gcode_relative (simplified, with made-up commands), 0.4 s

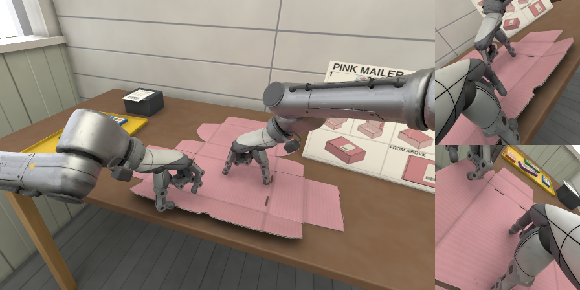R 609 -125 16, 1 1 -100, 2 100 1, 68, tips 9 -7 133, 16 105 136, 7 48 68, -11 47 60. L 453 -32 34, 3 -25 -97, -89 43 -14, 29, tips 14 -19 123, 17 -80 124, 7 -47 80, -11 -43 71. Base. Camera 122 -234 411, 79 31 -52, 38 -92 3

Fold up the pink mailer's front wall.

T1 G91 G1 X-0.5 Y-0.2 Z0.2 A0.0 B0.0 C0.0 S53.0
T1 M100 (thumb) -0.9 -4.2 -0.2
T1 M100 (index) 0.0 3.7 -0.8
T2 G91 G1 X23.6 Y1.3 Z27.5 A0.0 B0.0 C0.0 S14.9
T2 M100 (thumb) 0.4 -3.3 -0.7
